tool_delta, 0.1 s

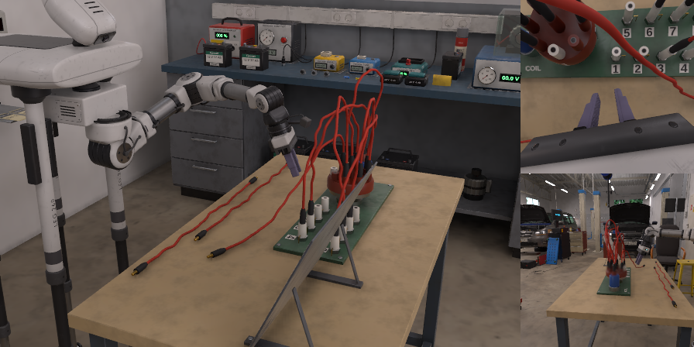R 106 623 1676, 36 93 -10, -21 -2 -98, 27. Base. Camera 1566, 0 35 94, 100 0 0

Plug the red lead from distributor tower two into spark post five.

R470548496504483489500 B500500500
